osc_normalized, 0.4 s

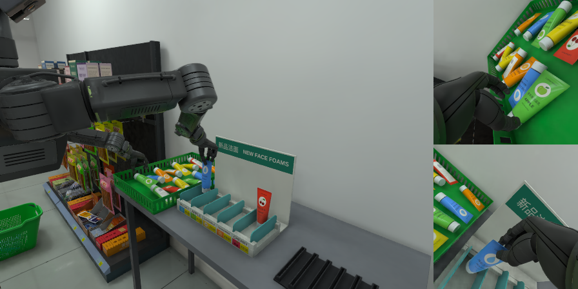R 619 -77 191, 4 0 -100, 100 -4 4, 2, tips 13 30 105, 21 44 106, 5 46 105, -9 36 47, -18 35 43. L 511 299 78, 9 13 -99, -99 -5 -10, 44, tips 12 -11 105, 20 -67 105, 5 -67 105, -8 -34 55, -18 -32 50. Base. Camera -7 -740 535, 69 67 -28, 70 -71 1

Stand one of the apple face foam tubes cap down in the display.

[0.012, 0.001, -0.142, 0.000, 0.001, -0.015, 1.00, 0.000, 0.000, 0.000, 0.000, 0.000, 0.000, 0.000, 0.000, 0.000, 0.000, 0.000, 0.000, 0.000, 0.000, 0.000, 0.033, 0.018, -0.183, -0.042, -0.204, 0.093, -0.08, 0.000, 0.000, 0.000, 0.000, 0.000, 0.000, 0.000, 0.000, 0.000, 0.000, 0.000, 0.000, 0.000, 0.000, 0.000, 0.000, 0.000, 0.000]
